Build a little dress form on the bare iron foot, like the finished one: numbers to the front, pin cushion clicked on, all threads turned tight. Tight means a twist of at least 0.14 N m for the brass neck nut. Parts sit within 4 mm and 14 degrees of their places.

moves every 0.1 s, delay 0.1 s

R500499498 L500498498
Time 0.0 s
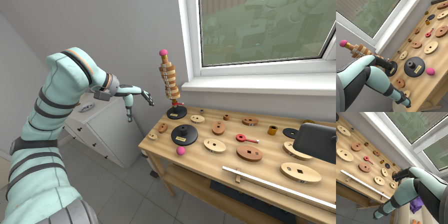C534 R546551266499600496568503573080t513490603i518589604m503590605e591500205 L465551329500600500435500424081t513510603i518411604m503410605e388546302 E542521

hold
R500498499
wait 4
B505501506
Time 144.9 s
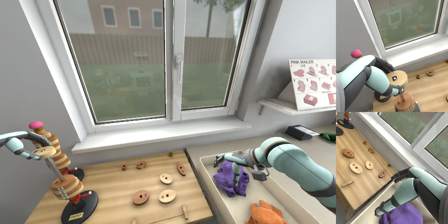C526 R555603322482598491455500589077t512495605i518584605m504584605e621590257 L397569319548586517533500406037t512486605i518436606m503435605e366574231 E503518

L500511498e502512499
L500524498e505524498
L500532498t503479495
L500536498
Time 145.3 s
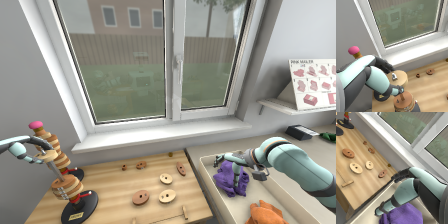C526 R555603322481598491455500589077t512495605i518584605m504584605e621590257 L397575319548586517533500406037t512486605i518436606m503435605e367579230 E503518

L500538497
L501537497
L501535497e513529493
L500532497t500480495i499515496
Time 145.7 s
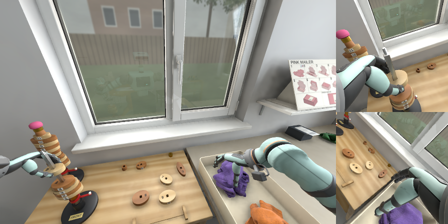C526 R555603322481598491455500589077t512495605i518584605m504584605e621590257 L397592319548586517533500406037t514485605i518436606m503435605e371592226 E503518

L500525497
L500517497t500486497i499512498m501507498
L500508497t500495500i500504500m500503500
L500502497t500501500i500500501m499500500
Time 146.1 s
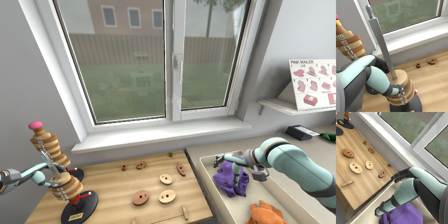C526 R555603322481598491455500589077t512495605i518584605m504584605e621590256 L397604318548586517533500406037t514484604i518435605m503434605e375601223 E503518

Lt500502500i500499500m499500500
Lt500503500m500499500
Lt500503500i500499500m500499500
Lt500507500i500497500m500496500
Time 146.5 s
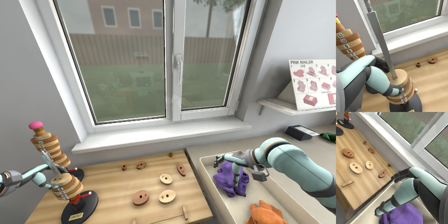C526 R555603322481598491455500589077t512495605i518584605m504584605e621590257 L397604318548586517533500406042t514486605i518431606m503431606e376602223 E503518

Lt500511499i499491499m500490499
Lt499509500i499491499m500489499
Li499495500m500495500
L500498499m500501500
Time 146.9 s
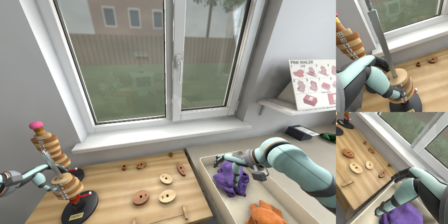C526 R555603322481598491455500589077t512495605i518584605m504584605e621590257 L397605318548586517533500406060t514496604i518424605m503423605e376602223 E503518

Li500502500
hold
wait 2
L496485497t500503500i500497500m500497500
L493469497
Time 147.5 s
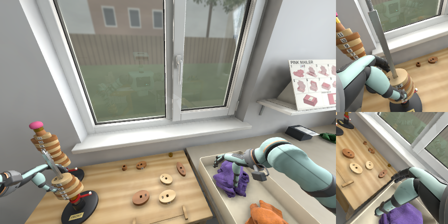C526 R555603322481598491455500589077t512495605i518584605m504584605e621590257 L397604318548586517533500406062t513498605i518424605m503423605e376601223 E503518

L500455502500499500500e484470513
L511447509e483461522
L524448517500497499500e485453529
L534455523500494499500e489449532
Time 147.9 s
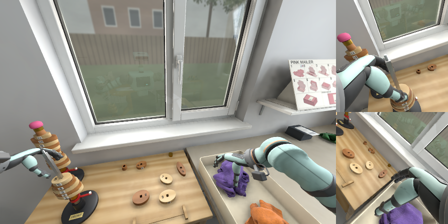C526 R555603322482598491455500589077t512495605i518584605m504584605e621590257 L399584321547586517535500406067t513501605i518421605m503421605e369588229 E503518

L543475528501492500500e495451534
L548496531501491500500e501457536
L545517530501490499500e508479541
L540533528501490499500e513509543
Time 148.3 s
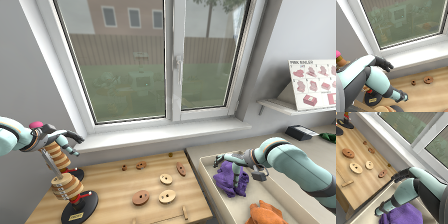C526 R555603322482598491455500589077t512495605i518584605m504584605e621591257 L417577334545587523546499411067t513501605i518421605m503421605e367566244 E503518

L537542527501490499500e519532545
L535546526501490500500e525542543
L534549525501490500500e530546538
L532550525501490500500
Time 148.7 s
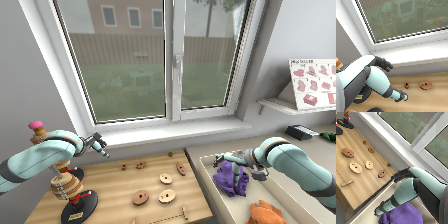C526 R555603322482598491455500589077t512495605i518584605m504584605e621590257 L432596346541586530560499420067t513501605i518421605m503421605e374576262 E503518

L531551525501490500500
L529551525501490500500
L527552526501490500500
L526552527501491500500
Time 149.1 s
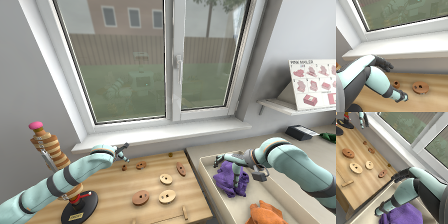C526 R555603322482598491455500589077t512495605i518584605m504584605e620590256 L444619358536586536571500430067t513501605i518421605m503421605e389593274 E503518

L526552527501492500500e542524518
L524550526501493500500e541517518
L519541522501495500500
L514530516501497500500
